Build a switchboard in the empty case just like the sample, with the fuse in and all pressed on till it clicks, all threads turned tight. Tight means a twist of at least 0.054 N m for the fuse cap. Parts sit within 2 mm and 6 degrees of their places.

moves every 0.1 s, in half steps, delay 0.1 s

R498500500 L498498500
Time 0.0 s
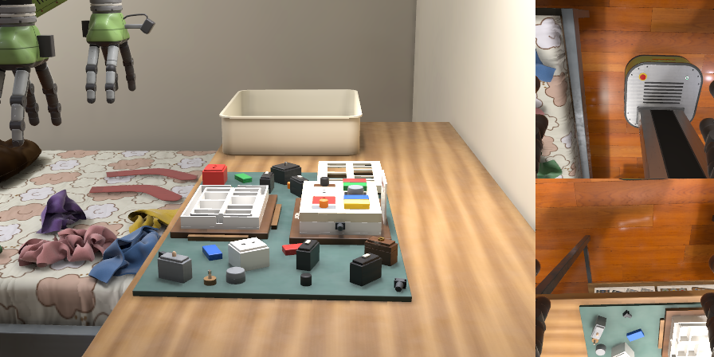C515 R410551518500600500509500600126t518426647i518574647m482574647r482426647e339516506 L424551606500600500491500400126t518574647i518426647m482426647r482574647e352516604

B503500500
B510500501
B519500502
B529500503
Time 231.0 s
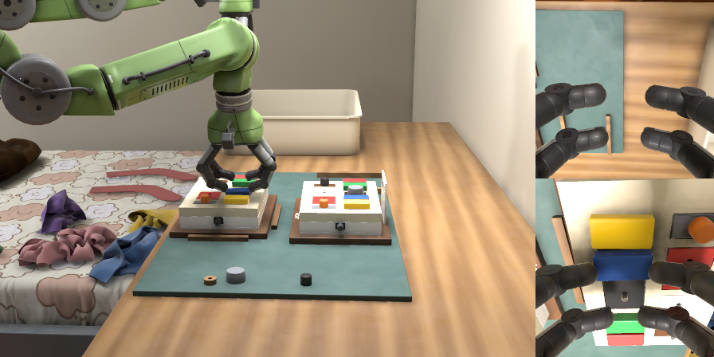C515 R487587557502598520400500509034t518474632i518525632m482517630r482483629e415537516 L485541643500600500510500599026t518521631i518479631m482480630r482521631e418506615

R500504498
hold
hold
hold
R498506498i500492497
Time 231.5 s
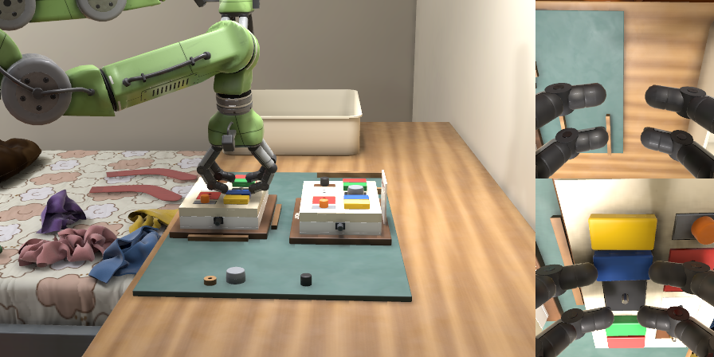C515 R487588557502598520400500509034t518474632i518525632m482517630r482483629e415537516 L485541643500600500510500599026t518521631i518479631m482480630r482521631e418506615

R498512498m500499500
R496516498t500506498i500490497m500498499r500502500
R496520498t500507498i500487496m500496498r500504499
R496520498t500510496i500484494m500493496r500508496
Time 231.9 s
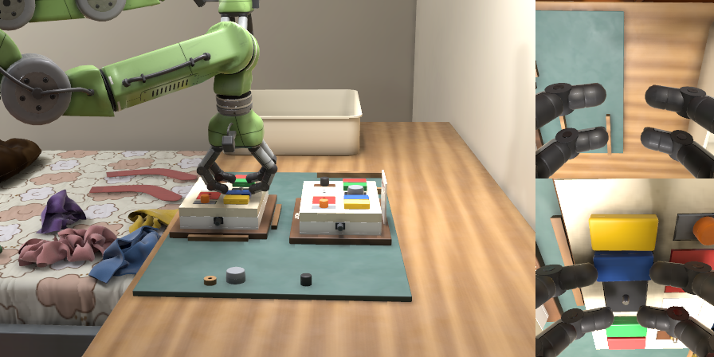C515 R487588557503598520400501509035t518474631i518525631m482516629r482484629e415537516 L484541643500600500510500599026t518521631i518479631m482480630r482521631e418506615

Rt500512496i500481493m500491495r500509495
R498510496t500513495i500480493r500507496
R498502496t500512496i500481494m500497499r500503499
R496496498t500510497i500483495m500502502r500498502
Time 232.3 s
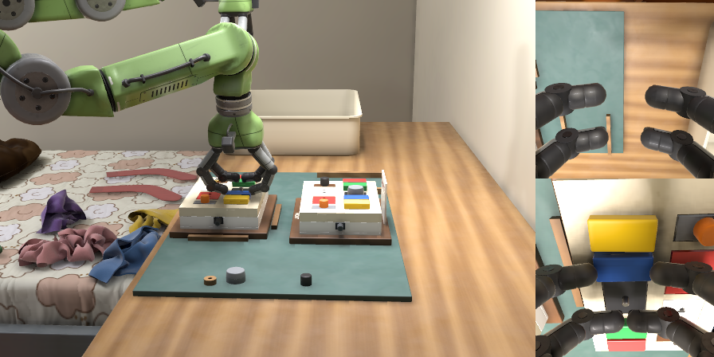C515 R487589557502598520400501509035t518474631i518525630m482508625r482492625e415537516 L484541643500600500510500599026t518521631i518479631m482480630r482521631e418506615

R496492498t500508497i500486496m500505503r500495503
R498492498t500507497i500489496m500506503r500493503
Rt500506497i500491496m500506503r500494503
R498494498t500509495i500487494m500501500r500499500
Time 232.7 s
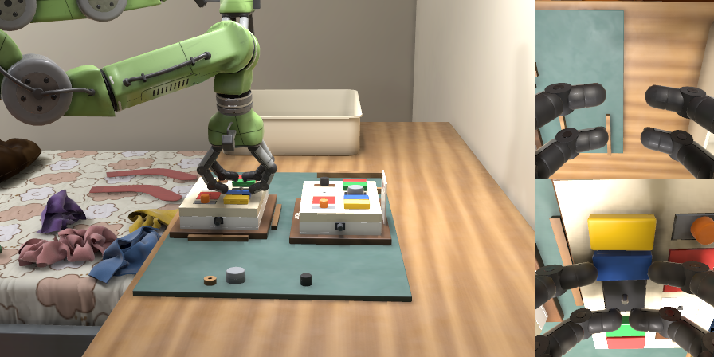C515 R487588557502598520400500509034t518474632i518524632m482511627r482489627e415537516 L485541643500600500510500599026t518521631i518479631m482480630r482521631e418506615

Rt500512493i500482490m500494496r500507496
Rt500511495i500484493m500493496r500507496
Rt500504498i500494498m500499500r500501500
Rt500500501i500501500m500505503r500494503
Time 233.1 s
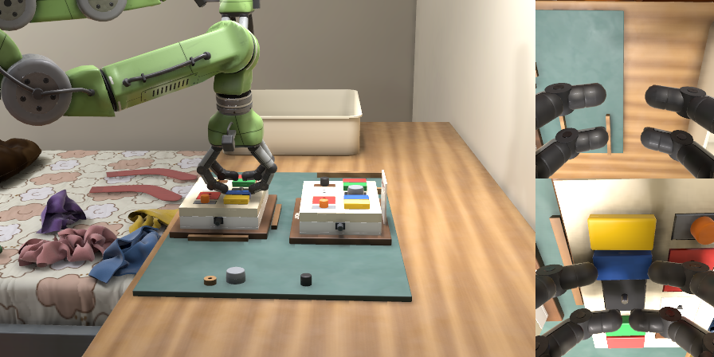C515 R487588557502598520400500509034t519474632i518524632m482509625r482491625e415537516 L485541643500600500510500599026t518521631i518479631m482480630r482521631e418506615

Rt500499501i500502500m500507503r500493503
Rt500498504i500503500m500506502r500494502
Rt500495505i500505499m500507501r500493501
Rt500495502i500506499m500512502r500488502
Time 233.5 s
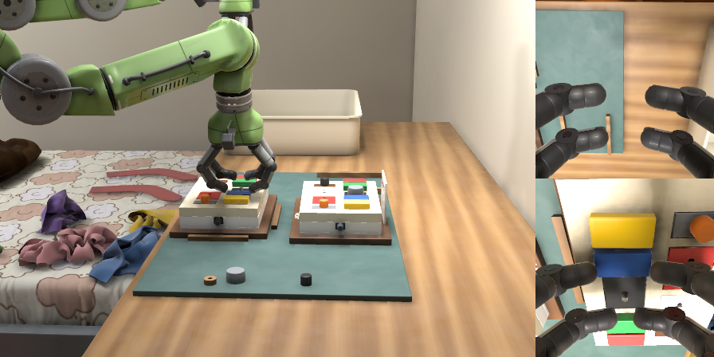C515 R487587557502598520400500509037t519473634i518526632m482514628r482486628e415537516 L485541643500600500510500599026t518521631i518479631m482480630r482521631e418506615

Rt500495499i500504499m500514502r500486502
Rt500497496i500502499
Rt500500495
Rt500502496
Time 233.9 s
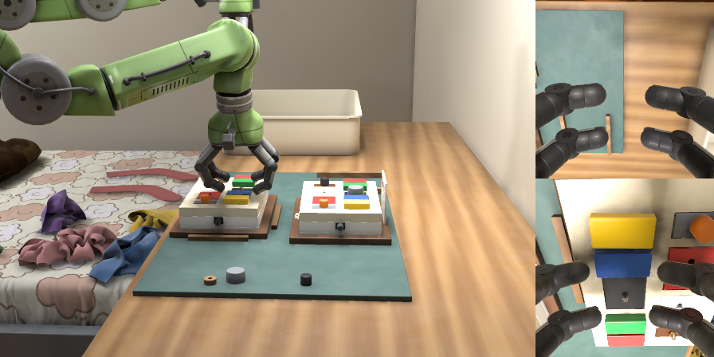C515 R487587557502598520400500509047t519467635i518531631m482528630r482472630e415537516 L485541643500600500510500599026t518521631i518479631m482480630r482521631e418506615

R498500498
R498502498m500501500r500499500
R498502498
hold
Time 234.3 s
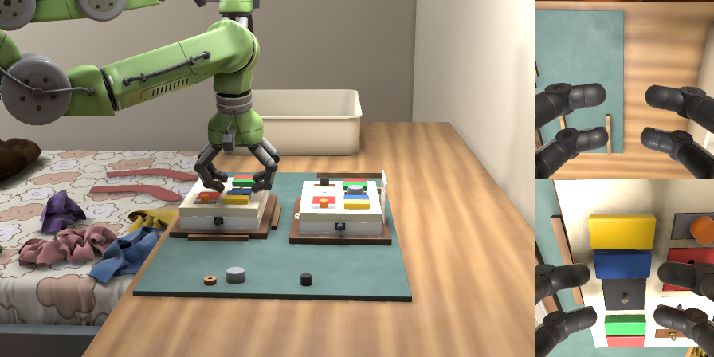C515 R487588557502598520400500509046t519469631i518531631m482530630r482470630e415537516 L485541643500600500510500599026t518521631i518479631m482480630r482521631e418506615

hold
R497486492
R498474480498498500500
R500478444496494500500
R500492409492490501500
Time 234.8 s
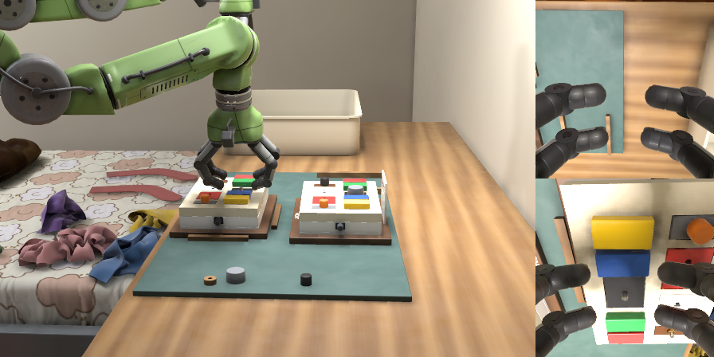C515 R487585556502598520400500509046t519469631i518531631m482530630r482470630e415536516 L485541643500600500510500599026t518521631i518479631m482480630r482521631e418506615

R499498387490488501500
R499498383488486501500
R499500381488486501500
R499500383488486499500
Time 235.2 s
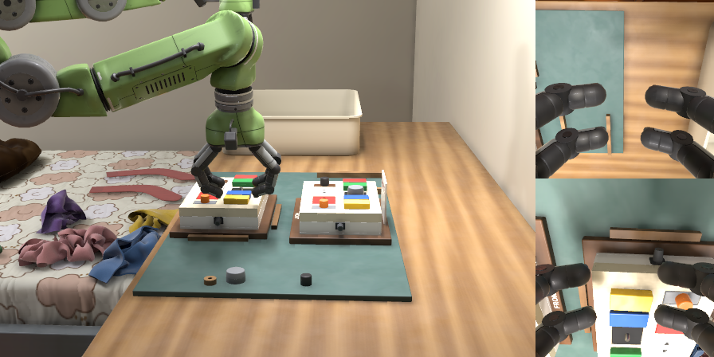C515 R488584535500599514400500500046t519469631i518531631m482530630r482470630e413536509 L485541643500600500510500599026t518521631i518479631m482480630r482521631e418506615

R499500381488486499500
R497500384488486499500
R499502383488486499500
R498508392488488499500
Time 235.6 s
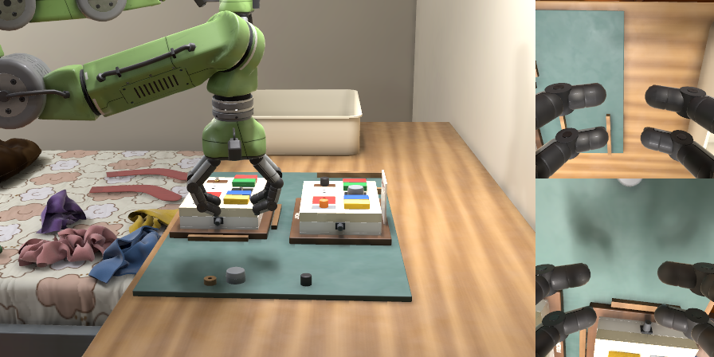C515 R488584510500600507400501490046t519469631i518531631m482530630r482470630e412535503 L485541643500600500510500599026t518521631i518479631m482480630r482521631e418506615

R499528420490490499500
R499550454
R498554480496498500500
R497544494
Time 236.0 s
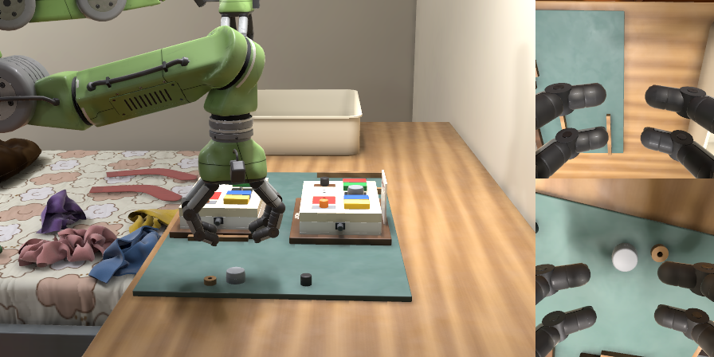C515 R488590493500600501401500483046t519469631i518531631m482530630r482470630e412536499 L485541643500600500510500599026t518521631i518479631m482480630r482521631e418506615

R498524500
R498508500500500498500
hold
hold
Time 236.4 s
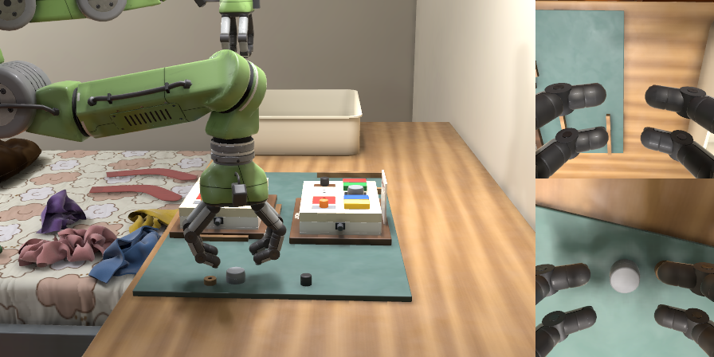C515 R488596492500600500401500483046t519469631i518531631m482530630r482470630e411538499 L485541643500600500510500599026t518521631i518479631m482480630r482521631e418506615

R498506498t500504500i500494500m500495500r500505500
R500514498t500510500i500489500m500490500r500510500
R500522498t500506500i500495500m500493501r500507501
R498524498i500495499m500495500r500505500
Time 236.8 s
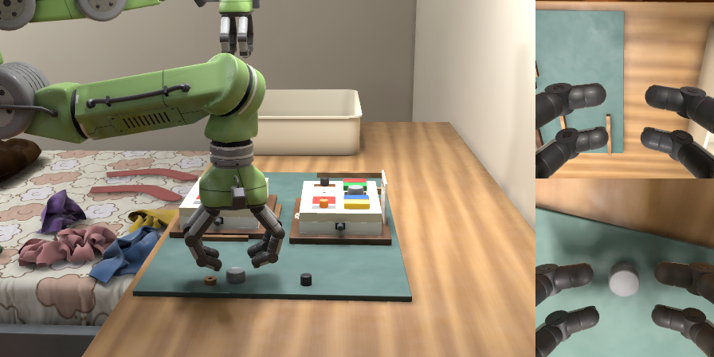C515 R488598492500600500401500483037t519473631i518526631m482526630r482474630e411538499 L485541643500600500510500599026t518521631i518479631m482480630r482521631e418506615

R498522500t500501500i500497500m500497500r500503500
R498514500
R498506498t500503500
Rt500500499i500498499m500497499r500503499
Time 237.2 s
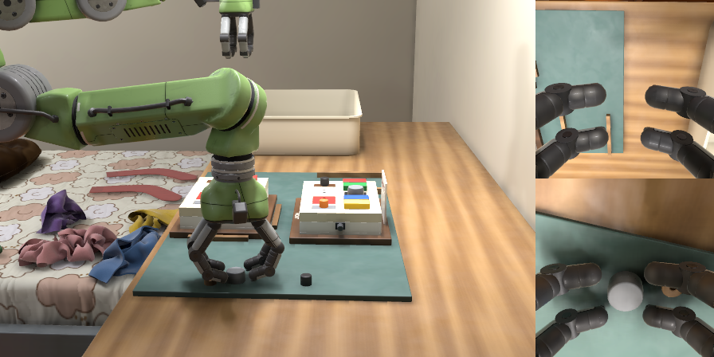C515 R488602492500600500401500483028t519477631i518521631m482521631r482479631e411539499 L485541643500600500510500599026t518521631i518479631m482480630r482521631e418506615

R498500500t500503498i500493497m500493497r500507497
Rt500500499i500498500m500499500r500501500
Rt500504499i500495499m500496499r500504499
Rt500504501i500498502m500498502r500502502
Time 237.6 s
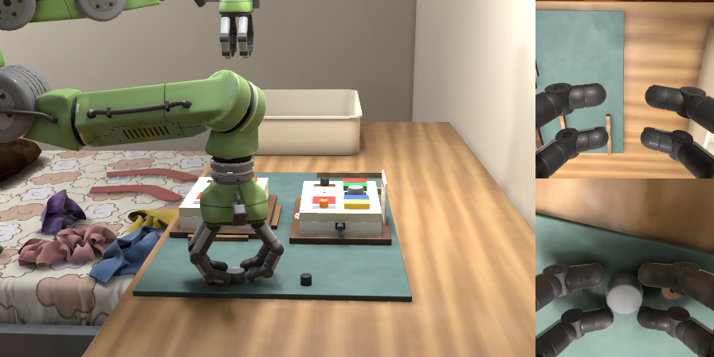C515 R488603492500600500401500483021t519479629i518517629m482516629r482484629e411539499 L485541643500600500510500599026t518521631i518479631m482480630r482521631e418506615

Rt500504501i500496501m500496501r500504501
Rt500504501i500496501m500496501r500504501
Rt500504500i500495500m500495500r500505500
Rt500504500i500495500m500495500r500505500
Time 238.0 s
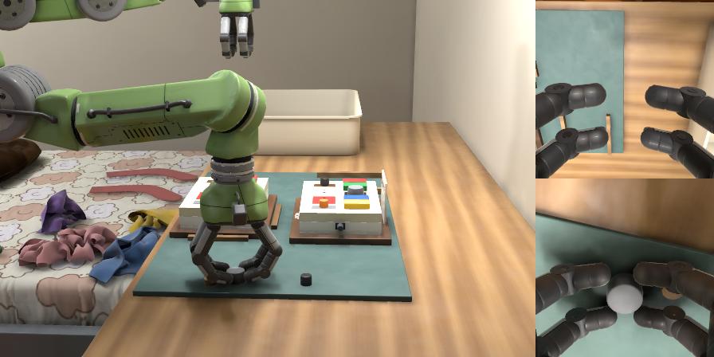C515 R488603492500600500401500483013t519484630i518513631m482513630r482486630e411539499 L485541643500600500510500599026t518521631i518479631m482480630r482521631e418506615

Rt500504500i500495500m500495500r500505500
Rt500504500i500495500m500495500r500505500
Rt500504500i500495500m500495500r500505500
Rt500504500
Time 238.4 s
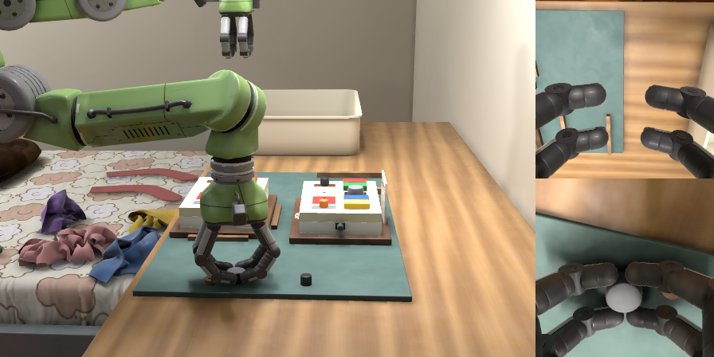C515 R488603492500600500401500483003t519489631i518508631m482508631r482492631e411539499 L485541643500600500510500599026t518521631i518479631m482480630r482521631e418506615

Rt500504500
Rt500505500
Rt500502498i500495497m500495497r500505497
Rt500505495i500489493m500489493r500511493
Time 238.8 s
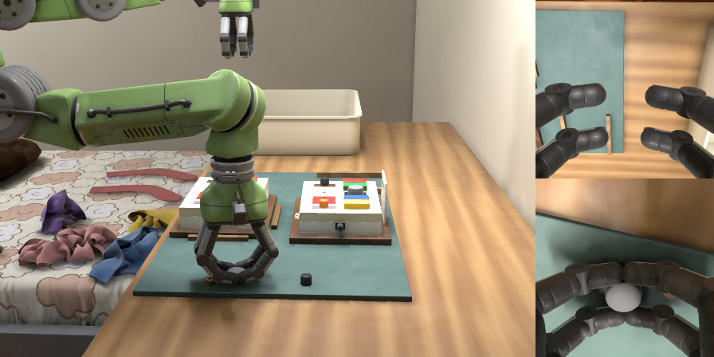C515 R488603492500600500401500483000t519492631i518507632m482507631r482493632e411539499 L485541643500600500510500599026t518521631i518479631m482480630r482521631e418506615

Rt500509493i500484489m500484489r500516489
Ri500484490r500516490
Rm500485491
R498494498
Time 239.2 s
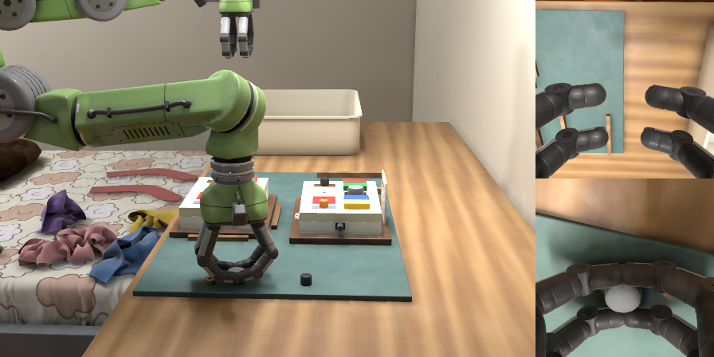C515 R488603492500600500401500483000t519494629i518504630m482505630r482494630e411539499 L485541643500600500510500599026t518521631i518479631m482480630r482521631e418506615

R498490498
R500480500
R500468500
R498436504
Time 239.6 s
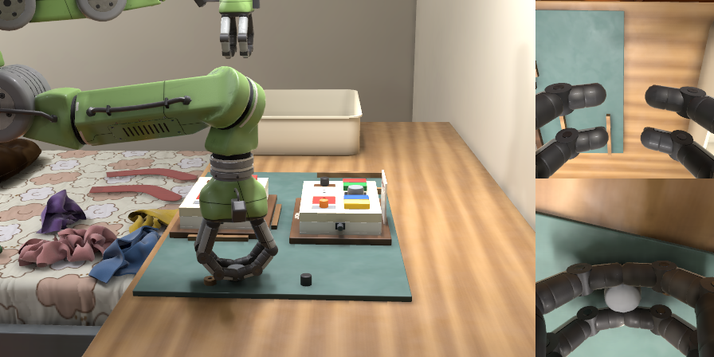C515 R488601492500600500401500483000t519494629i518504630m482504630r482494631e411539499 L485541643500600500510500599026t518521631i518479631m482480630r482521631e418506615

R496414515
R497422549500504500500
R499450583498508502500
R500476605500512502500
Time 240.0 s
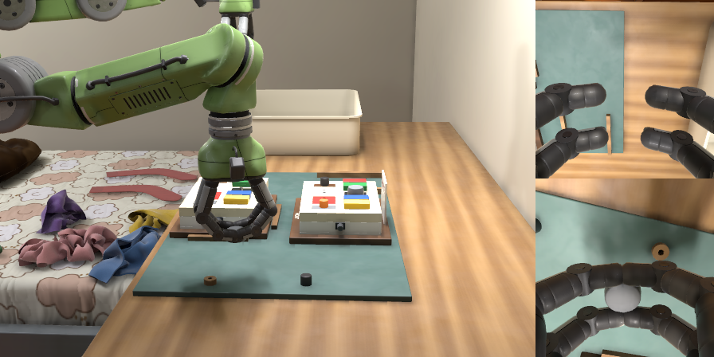C515 R488586496501600500401501484000t519494629i518504630m482504630r482494631e411536500 L485541643500600500510500599026t518521631i518479631m482480630r482521631e418506615

R499492613500512500500
R499498613502512500500
R499498613502512500500
R499498613502512500500
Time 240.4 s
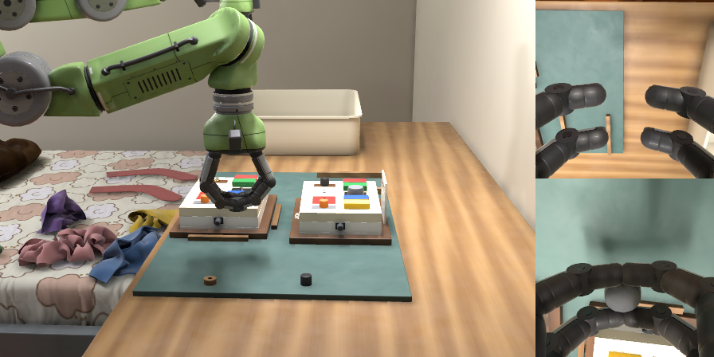C515 R488584519501600499400500493000t519494629i518504630m482504630r482494631e413535507 L485541643500600500510500599026t518521631i518479631m482480630r482521631e418506615

R497500613502512500500
R497498611502512500500
R498498609502512500500
R500498603502512500500
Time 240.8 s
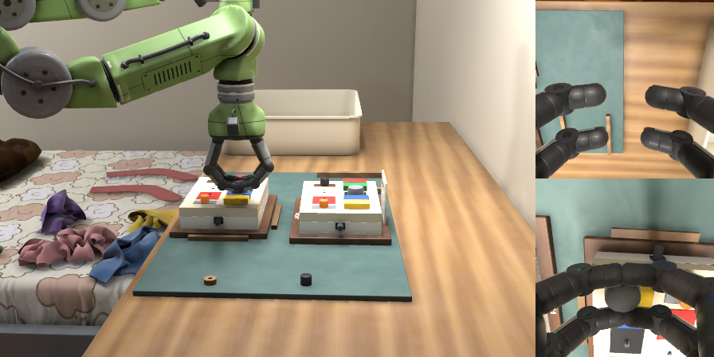C515 R488584543500600499400500502000t519494629i518504630m482504630r482494631e416534516 L485541643500600500510500599026t518521631i518479631m482480630r482521631e418506615

R498502591502510500500
R499512559502506500500
R499520524
R498516502
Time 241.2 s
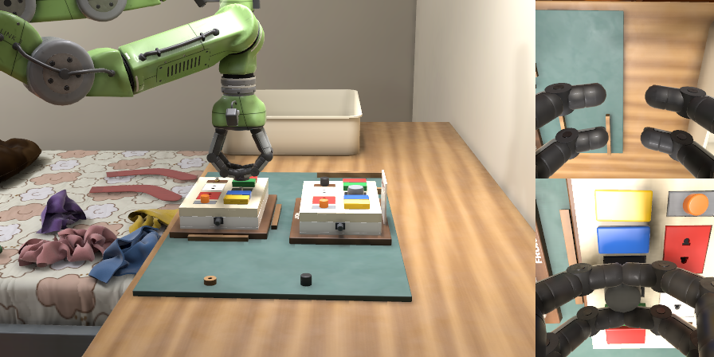C515 R488585562500600499400500509000t519494629i518504630m482504630r482494631e421531525 L485541644500600500510500599026t518521631i518479631m482480630r482521631e418506615

R498506496
hold
hold
R498500498502502498500
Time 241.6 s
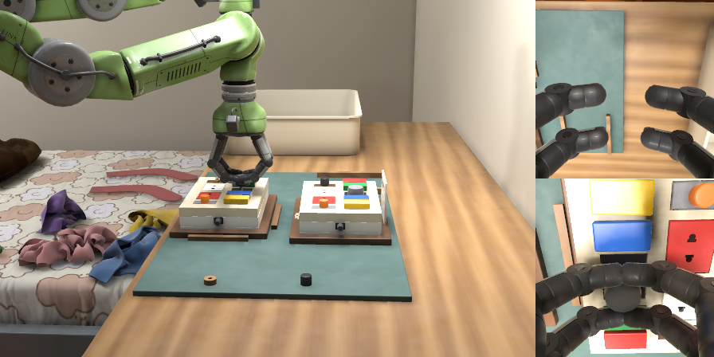C515 R488587562500600500400500509000t519494629i518504630m482504630r482494631e421532525 L485541643500600500510500599026t518521631i518479631m482480630r482521631e418506615

R498500496
R497500494500502500500
R497500494
R498504498
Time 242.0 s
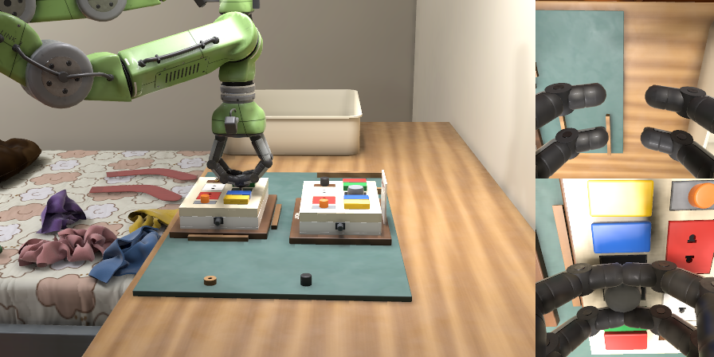C515 R488587562500600500400500510000t519494629i518504630m482504630r482494631e420532525 L485541643500600500510500599026t518521631i518479631m482480630r482521631e418506615

R498506500
R498506500
R498506498
R498506498
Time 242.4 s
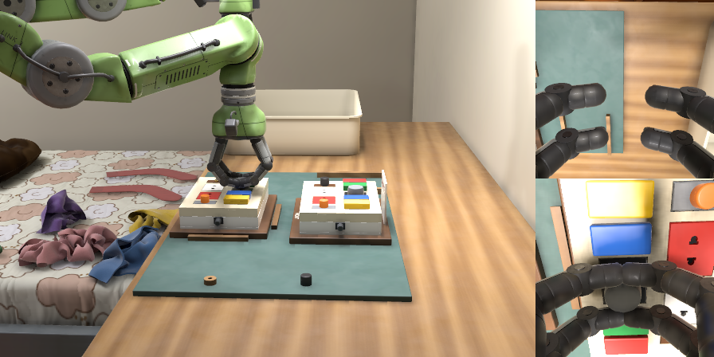C515 R488589562500600500401500510000t519494629i518504630m482504630r482494631e420532525 L485541643500600500510500599026t518521631i518479631m482480630r482521631e418506615

R498504498
hold
R498500498
R498500498
